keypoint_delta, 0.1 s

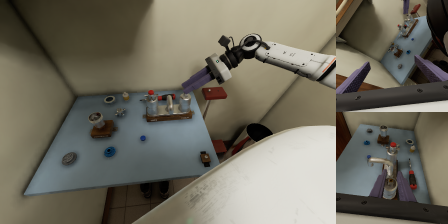R 76 334 440, -78 62 -5, -6 1 100, 30. L -341 168 -119, 17 38 91, 70 60 -38, 128. Base. Head -30 48. Camera 499, 0 74 67, 100 0 0

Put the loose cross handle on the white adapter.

R466478484493501501509501547 L500500500 B500500500
